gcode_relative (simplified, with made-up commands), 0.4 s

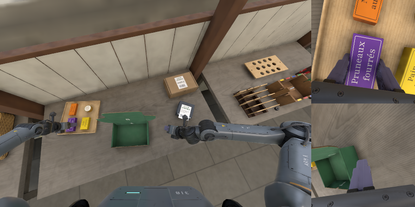R 312 -72 140, 27 49 -83, -11 -84 -54, 0. L 353 660 25, 26 3 -97, 12 -99 0, 55. Base. Head 0 69. Camera 216 0 841, 36 0 -93, 0 -100 0

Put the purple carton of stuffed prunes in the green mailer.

T2 G91 G1 X-8.7 Y-34.0 Z69.6 A0.0 B0.0 C-0.5 S51.5
